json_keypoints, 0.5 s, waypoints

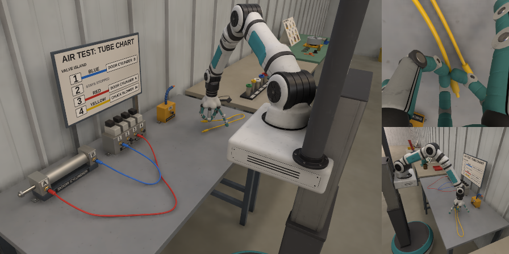R 512 -361 43, 0 0 -100, 24 97 0, 1, tips 0 -5 134, 94 -31 143, 11 11 132, -4 4 135, -98 -32 141. Base. Camera -104 882 771, 44 -75 -49, -85 -52 3
{"arm": {"points": [511.4, -361.3, 163.2, 508.9, -371.8, 43.2, 514.2, -351.0, 43.2], "thumb": [0.0, -5.0, 133.7], "index": [94.4, -30.9, 142.8], "middle": [10.8, 10.8, 132.4], "ring": [-4.2, 4.0, 135.4], "little": [-98.0, -32.0, 141.2]}, "base": [0.0, 0.0, 0.000]}

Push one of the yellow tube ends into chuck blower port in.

{"arm": {"points": [529.9, -331.6, 171.7, 524.3, -339.8, 51.7, 535.3, -323.1, 51.7], "thumb": [0.0, 8.0, 121.7], "index": [92.1, -29.8, 144.3], "middle": [2.9, 3.8, 124.3], "ring": [5.8, -8.0, 124.4], "little": [-97.6, -31.9, 141.5]}}
